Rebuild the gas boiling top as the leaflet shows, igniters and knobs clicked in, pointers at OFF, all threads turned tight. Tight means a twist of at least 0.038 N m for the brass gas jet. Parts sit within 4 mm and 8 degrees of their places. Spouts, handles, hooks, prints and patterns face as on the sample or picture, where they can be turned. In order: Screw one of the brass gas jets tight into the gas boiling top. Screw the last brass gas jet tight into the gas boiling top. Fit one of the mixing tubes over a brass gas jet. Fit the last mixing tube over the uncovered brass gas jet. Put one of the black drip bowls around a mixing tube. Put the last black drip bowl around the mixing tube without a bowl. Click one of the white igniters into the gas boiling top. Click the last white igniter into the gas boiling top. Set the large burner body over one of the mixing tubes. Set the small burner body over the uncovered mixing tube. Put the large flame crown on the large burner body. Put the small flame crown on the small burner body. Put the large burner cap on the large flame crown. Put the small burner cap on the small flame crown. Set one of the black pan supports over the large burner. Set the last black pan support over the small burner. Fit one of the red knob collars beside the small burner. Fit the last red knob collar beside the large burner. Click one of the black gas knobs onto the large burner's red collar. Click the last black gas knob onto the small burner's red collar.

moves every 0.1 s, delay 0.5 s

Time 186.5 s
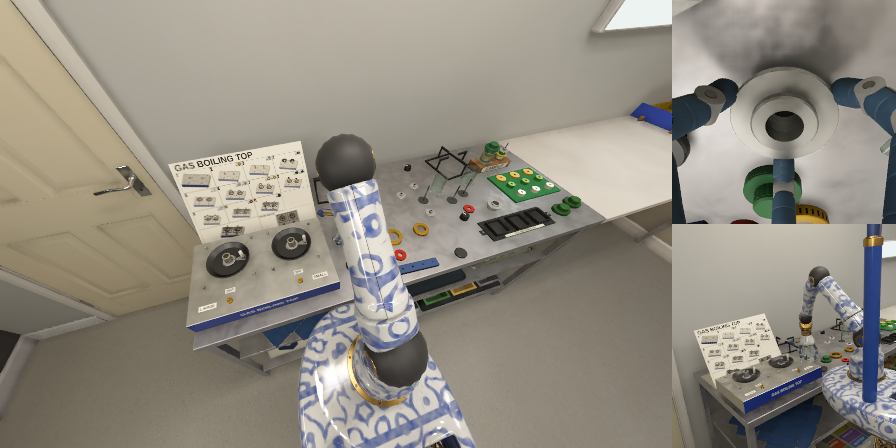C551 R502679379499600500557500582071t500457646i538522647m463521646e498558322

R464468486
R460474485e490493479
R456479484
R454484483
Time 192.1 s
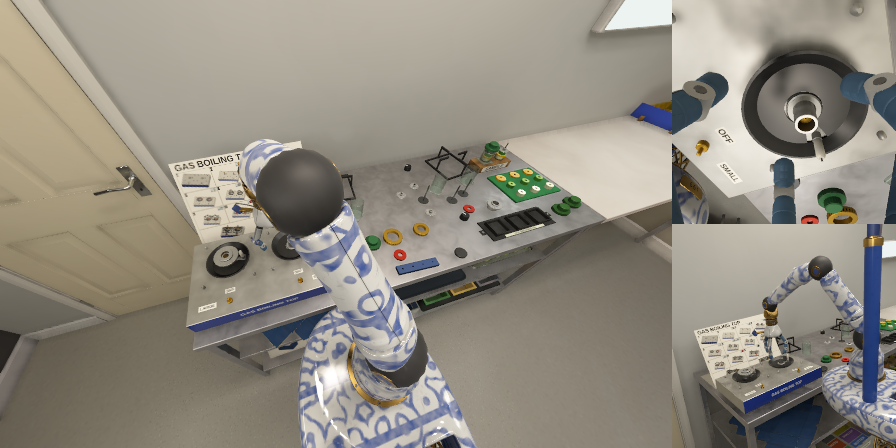C551 R448649355499600500559500581086t500449647i544526647m456526647e484547294

R549508513
R544509512500499499500
R531509508
R518508505
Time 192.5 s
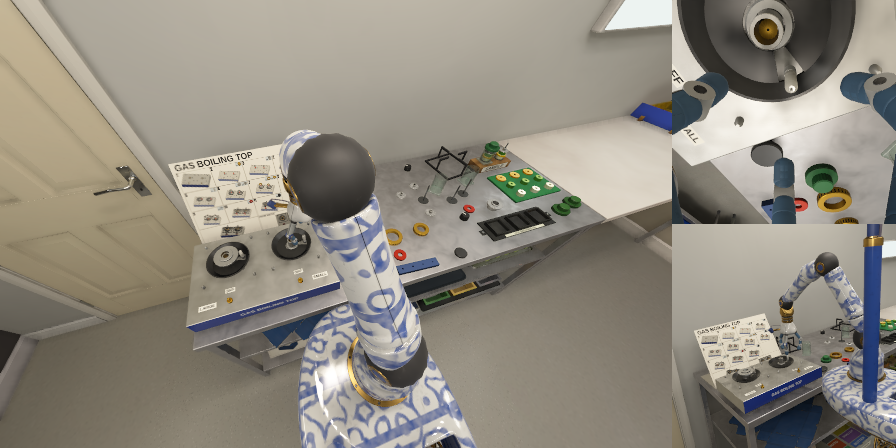C551 R471651362499600500559500581086t500449647i544526647m456526647e493544296

R508505502
hold
hold
hold
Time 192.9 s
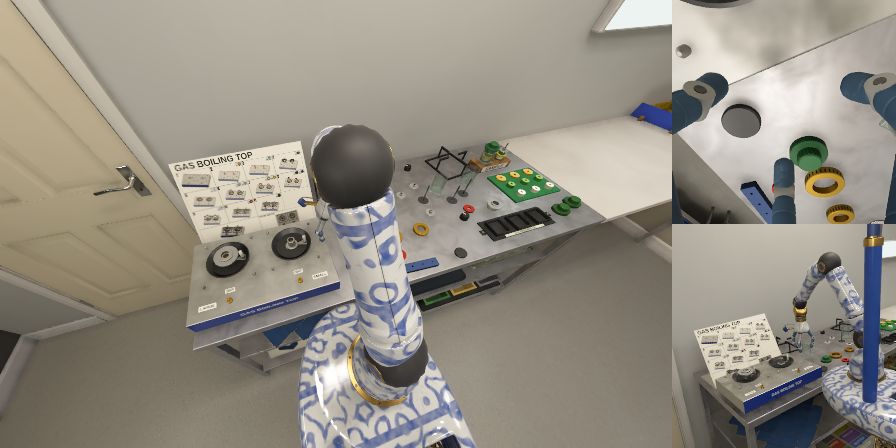C551 R491655367499600500558500581086t500449647i544526647m456526647e498544301

hold
hold
hold
R499500500
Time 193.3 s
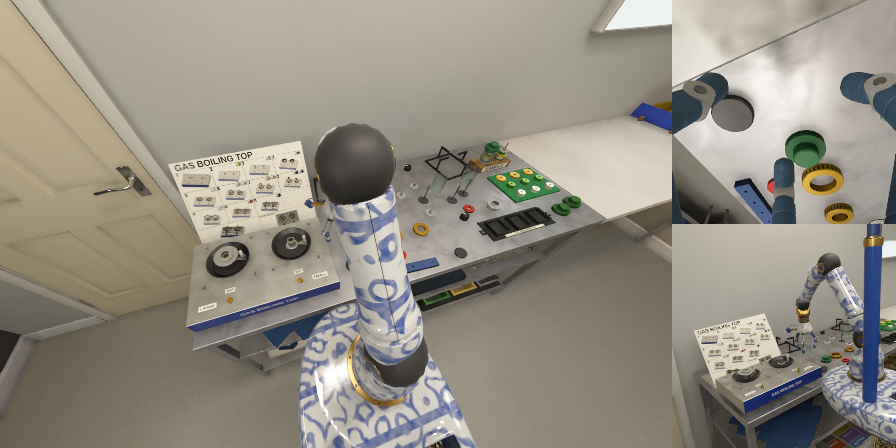C551 R494657368499600500558500581086t500449647i544526647m456526647e499545303

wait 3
B500499500
B500493500
B500485500
R502499501 B500477500
B500469499
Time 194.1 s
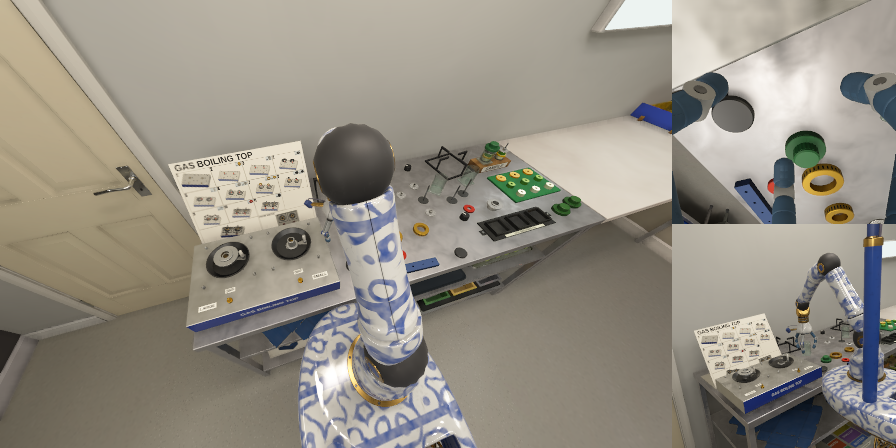C551 R494657368500600500558500581086t500449647i544526647m456526647e499545303

B500463499
B500457499
B500452499
B500448499
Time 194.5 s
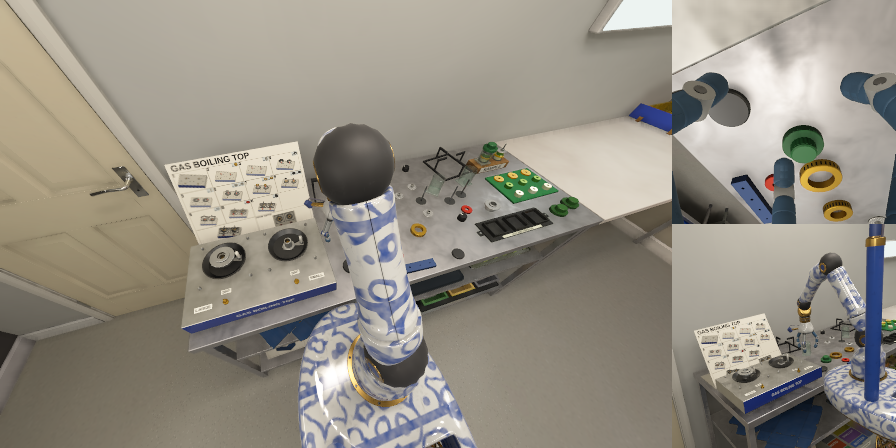C551 R494657368500600500558500581086t500449647i544526647m456526647e498545303

B500445500
B500443500
B500443499
B499444499
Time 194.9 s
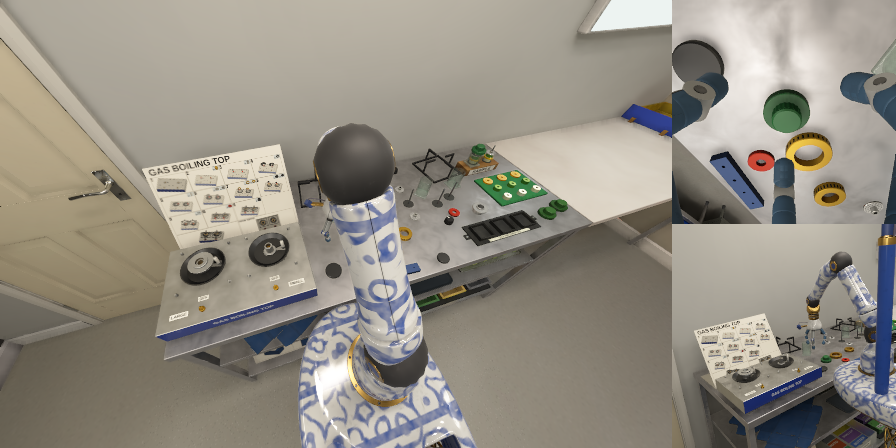C551 R494657368500600500558500581086t500449647i544526647m456526647e497545303

B499445499
B500447499
B500451499
B500456499
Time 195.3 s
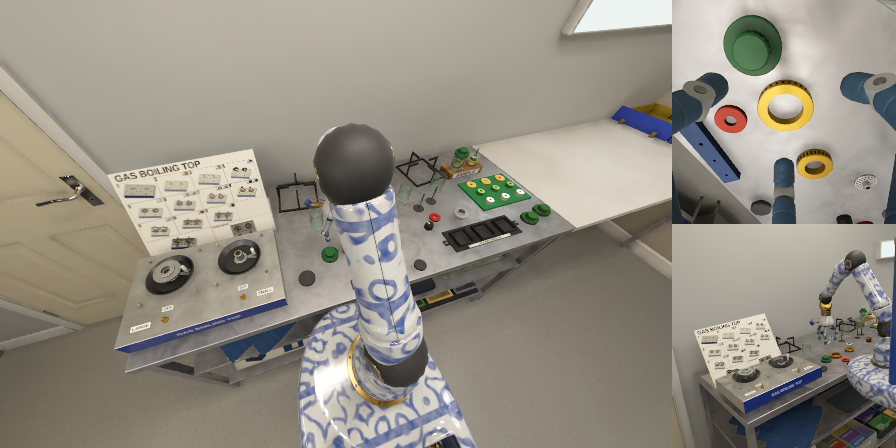C551 R494657368500600500558500581086t500449647i544526647m456526647e496545302

B500461499
B500468500
B500475500
B500482500
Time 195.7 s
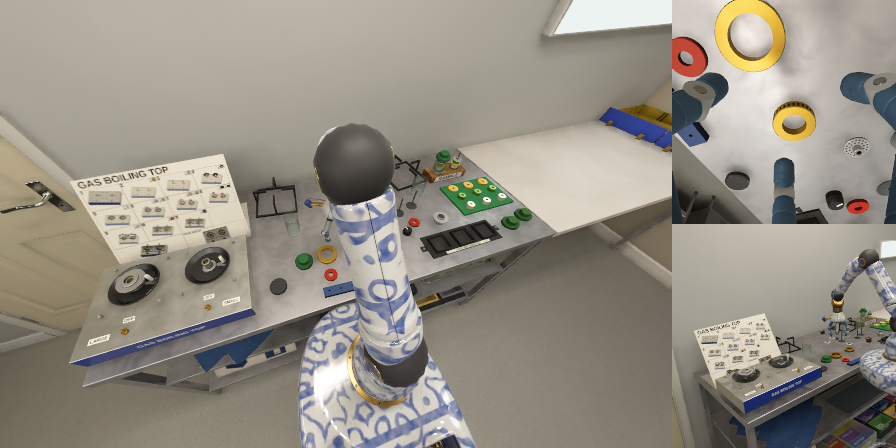C551 R494657368500600500558500581086t500449647i544526647m456526647e496545302

B500490500
hold
hold
hold
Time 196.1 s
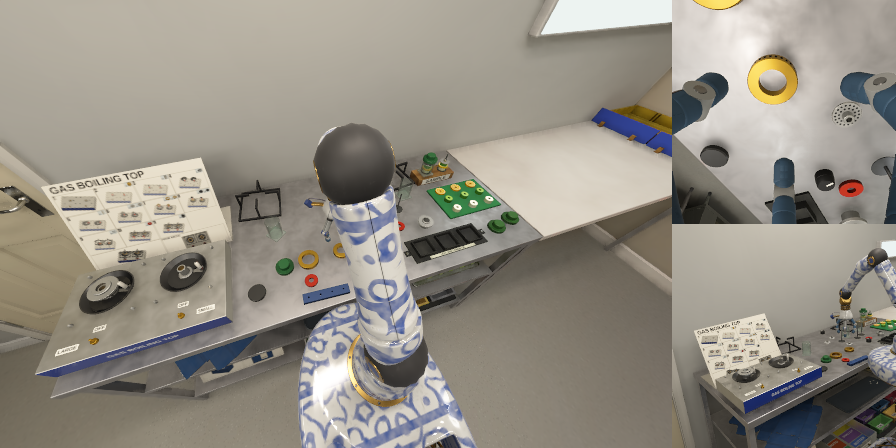C551 R494657368499600500558500581086t500449647i544526647m456526647e497545303

hold
R507497502
R515496505
R528497509
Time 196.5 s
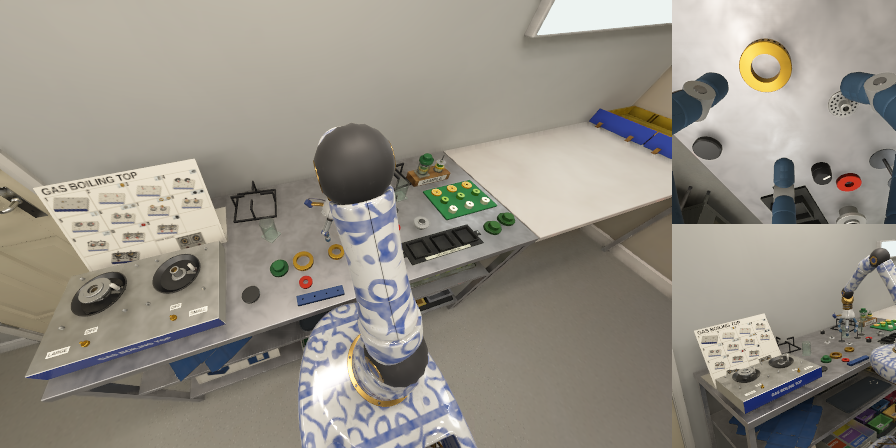C551 R494657368500600500558500581086t500449647i544526647m456526647e499545303

R539500512
R545502514
R548504515
R549505516
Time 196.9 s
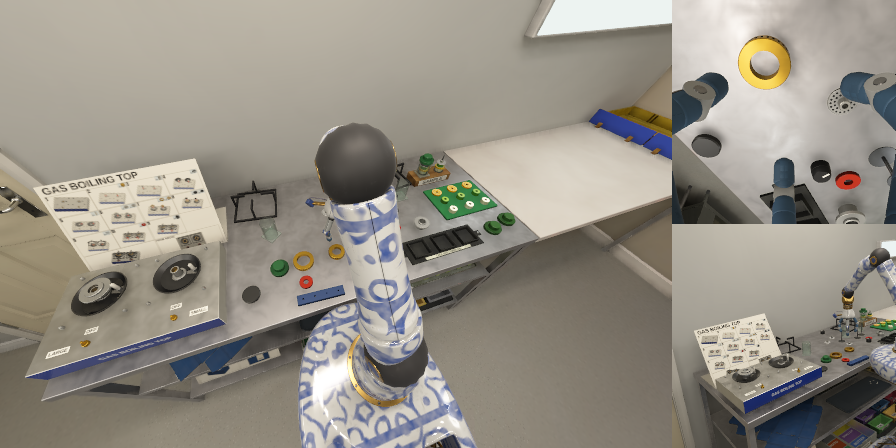C551 R496656369500600500558500581086t500449647i544526647m456526647e500545303

R549506515
R549506515
R549507515500499499500
R548508515
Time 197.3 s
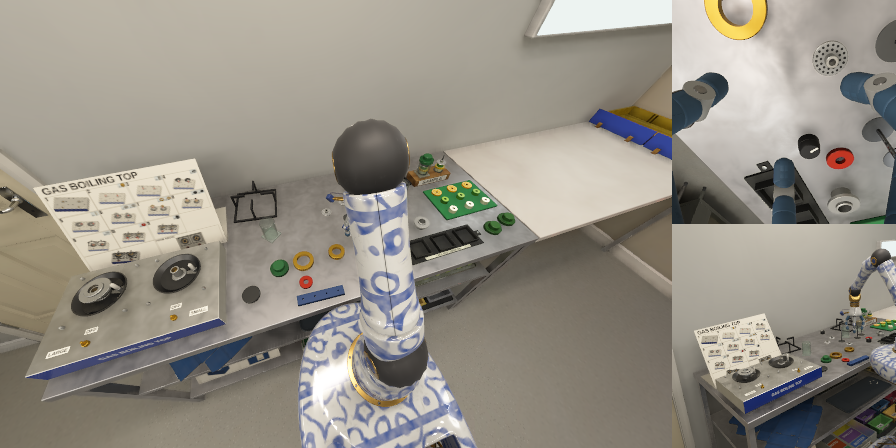C551 R514656374499600500558500581086t500449647i544526647m456526647e505546308

R548508515501500500500
R549509515
R548510515
R547511516
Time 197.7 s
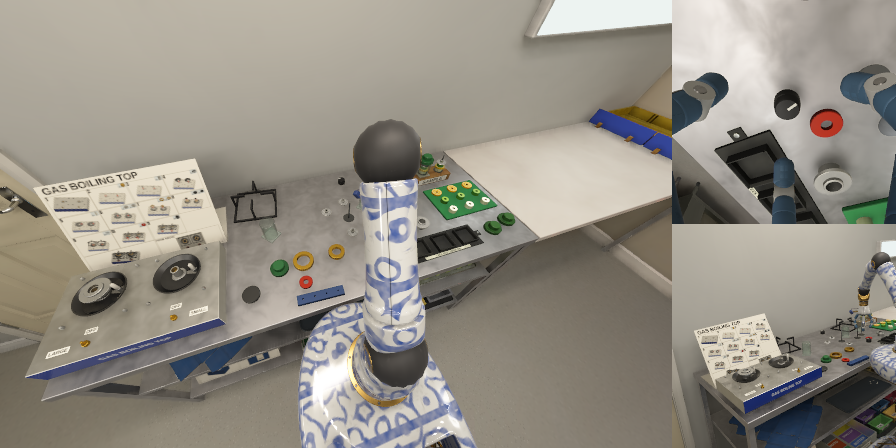C551 R536659381499600500558500582086t500449647i544526647m456526647e512550317

R547511515
R544513513501499499500
R538515512
R525514508
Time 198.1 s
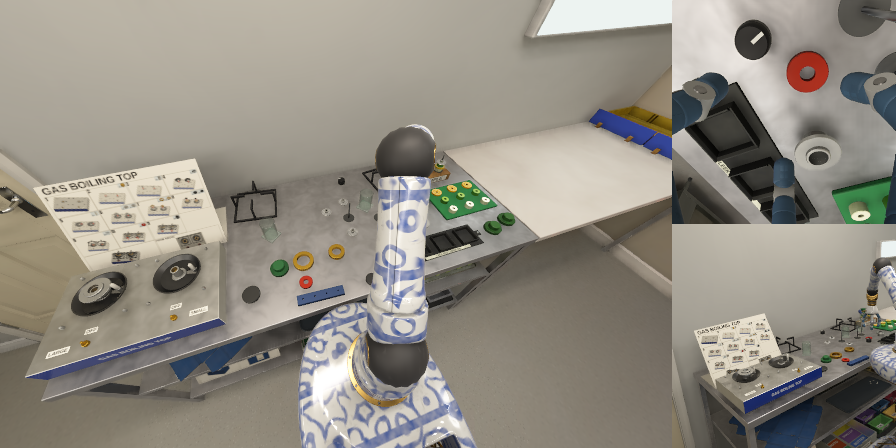C551 R557663388499600500558500582086t500449647i544526647m456526647e522557326

R512512504
R504507502
hold
R500500500500500500500
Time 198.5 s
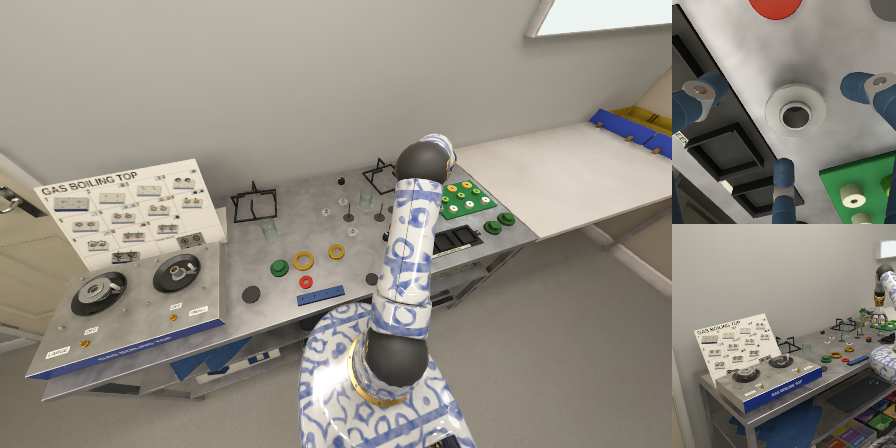C551 R577668394499600500557500582086t500449647i544526647m456526647e534568334

hold
hold
Rt500503500i498499500m502499500
Rt500505500i496497500m504497500
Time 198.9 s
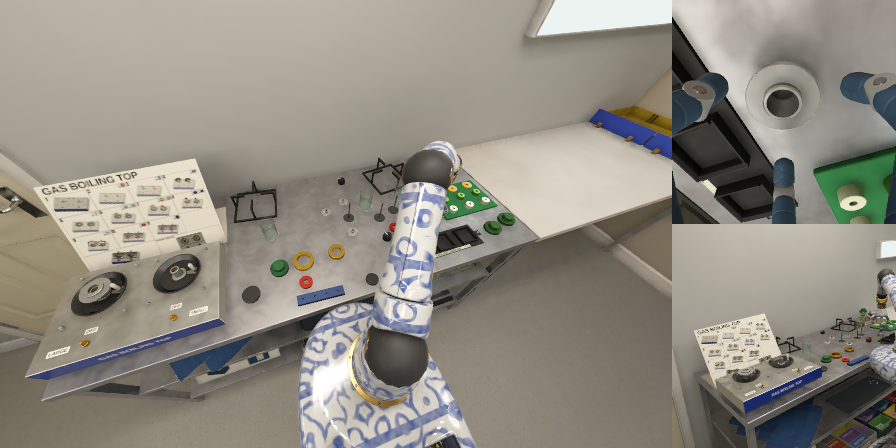C551 R583673396500600501557500582086t500449647i544526647m456526647e540574337

hold
Rt500504500i496497500m504498500
Rt500504499i496498499m504498499
Rt500501500i498499500m502499500
R500501499
R500507499
R499513499
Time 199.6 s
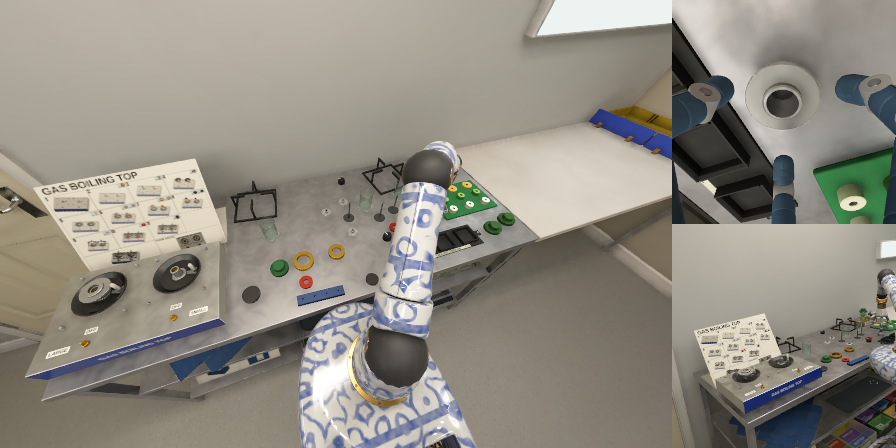C551 R583673396500600501557500582078t500454647i541524647m459523647e540574337

R499516500
R500515500
R500508500
hold
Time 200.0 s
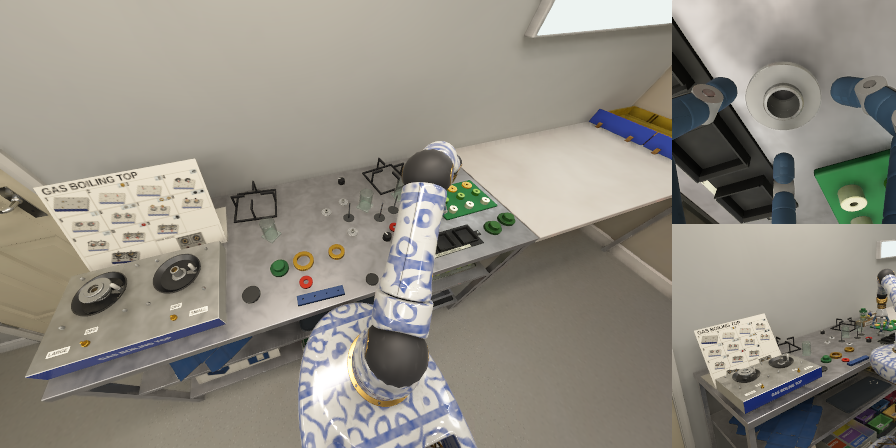C551 R583673396500600501557500582073t500455647i539522647m462522647e540574337

R500500500
R500500500
Rt500503500i497499500m503499500
Rt500505500i495498500m504498500
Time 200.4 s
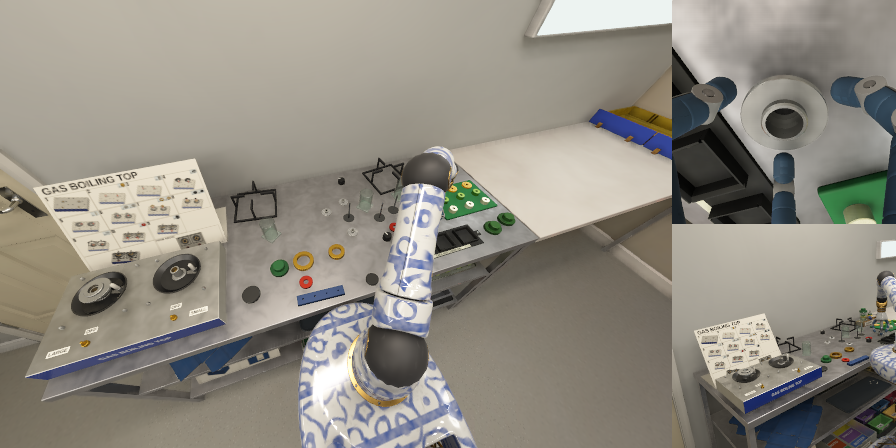C551 R582680396500600500557500582073t500455647i539522647m462522647e540577339

Rt500505500i495497500m504497500
Rt500505500i495497500m504497500
Rt500505500i495497500m504497500
Rt500506500i495497500m505498500
Rt500502499i497498499m503499499
Rt500506498i492495497m508495497
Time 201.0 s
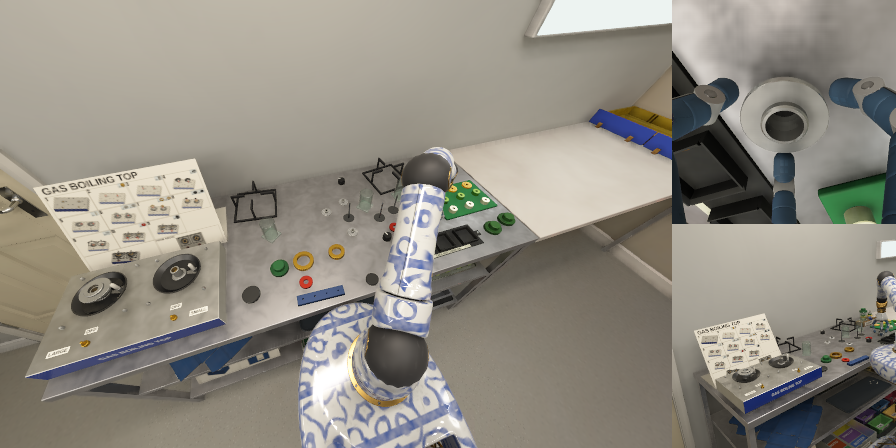C551 R582680396500600501557500582069t500458647i537521647m464521647e540577339

Rt500510497i487492496m513492496
Rt500512497i485491495m514491496
R500498500m514492496
R499491500i486492496
R496483499
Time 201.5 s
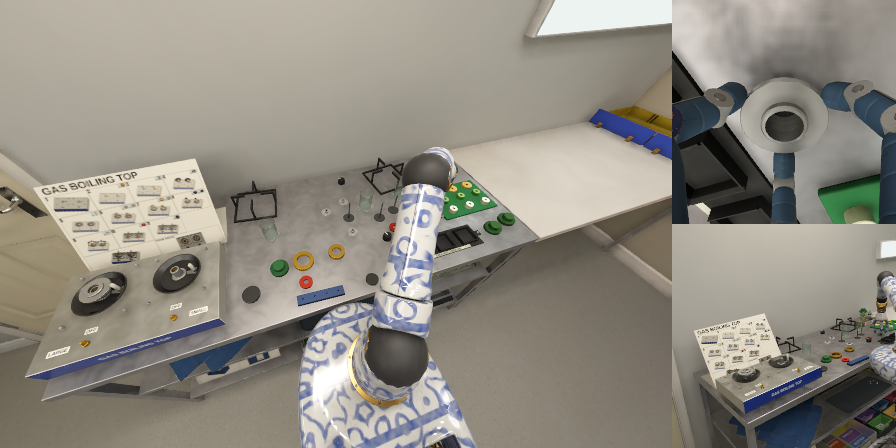C551 R582680396500600501557500582059t500463647i532519647m467519647e540577339

R484477495500497500500
R471474491500494500500e477474488
R460477488500493500500
R454482486499492500500
R452486485499491500500
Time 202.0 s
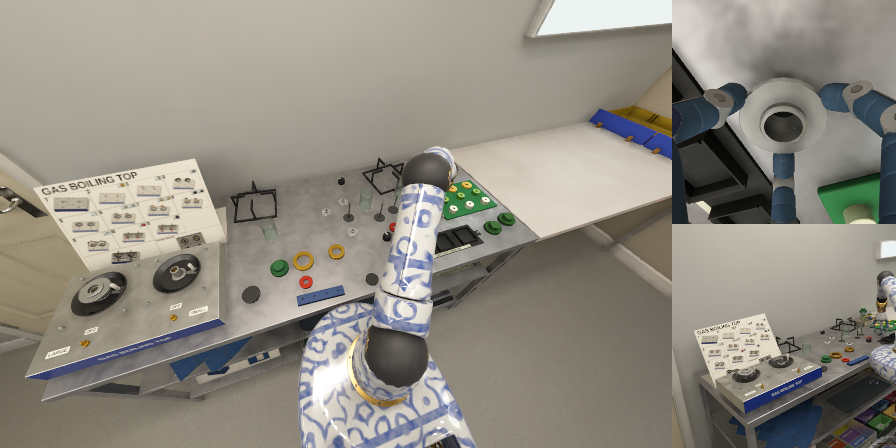C551 R582678396500600501557500582057t500463647i531518646m468518646e540576338

R451488485499490500500
R450490485499490500500
R450492485499491501500
R450493485499491501500
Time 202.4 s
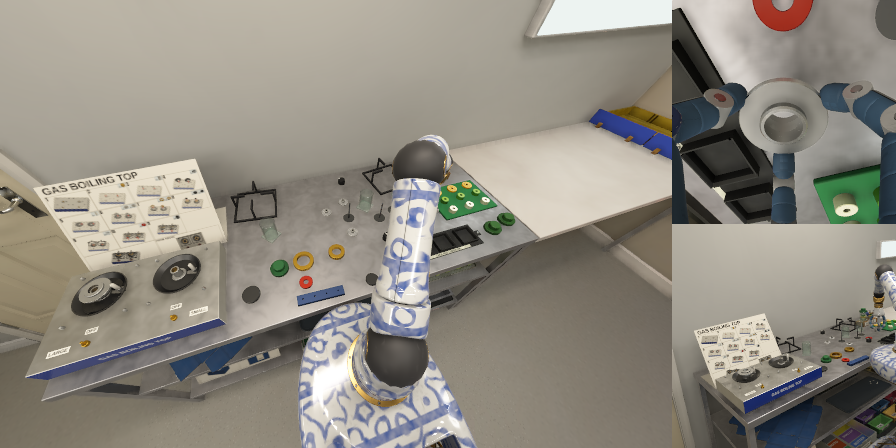C551 R573670393500600501552499585057t500463647i531518646m468518646e531566333

R451495485500491500500
R453498486500491500500
R458500487499492501500
R470503491499494501500
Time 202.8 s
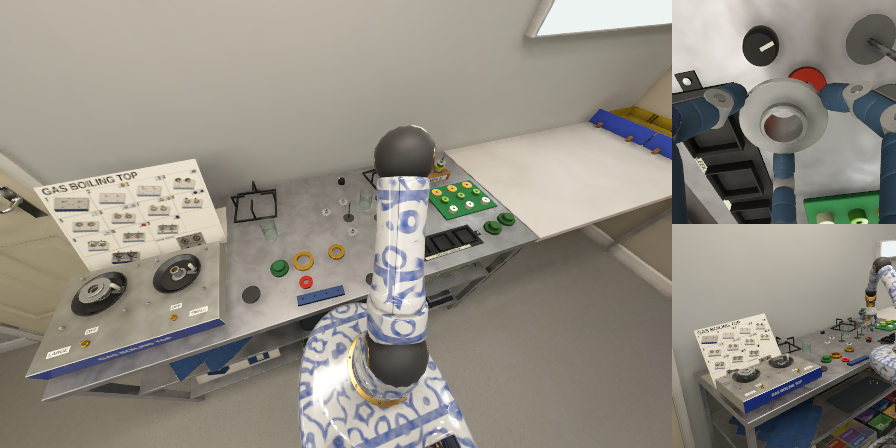C551 R549663386501600501537499593057t500463647i531518646m468518646e520555324

R483505495
R493504498500499500500
R498501499500499500500i486493496m513491496
hold
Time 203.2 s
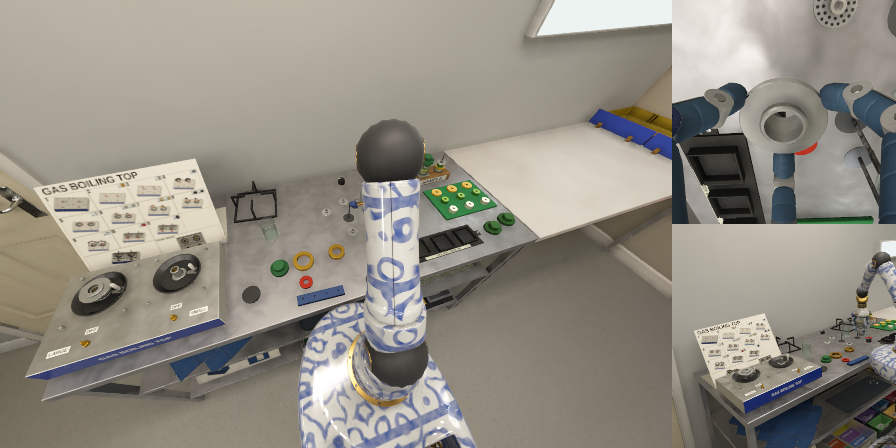C551 R527661379500600501524499597057t500463647i531518646m468518646e512549316

hold
hold
hold
B500502500
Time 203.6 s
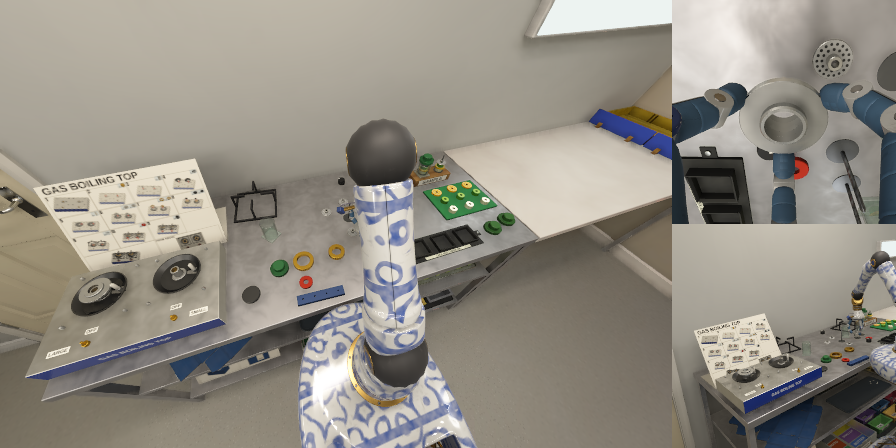C551 R518663377500600501519499598057t500463647i531518646m468518646e509549314

B500506500
B500513500
B500521501
B500527501
B500533501
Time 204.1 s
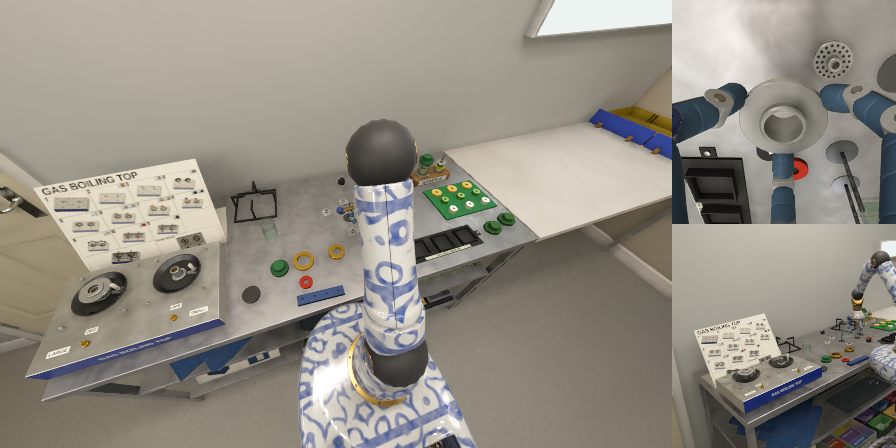C551 R518663376500600501518499598057t500463647i531518646m468518646e509549314

Ri487491496m514492496 B500538501
B500543501
B500547501
B500550501
